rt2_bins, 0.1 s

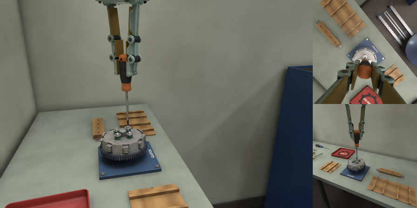R 797 -41 278, 0 0 -100, -99 15 0, 31. Base. Camera 429 524 395, 42 -85 -32, -90 -44 0

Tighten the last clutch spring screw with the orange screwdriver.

0 128 128 128 128 128 160 224 128 128 128
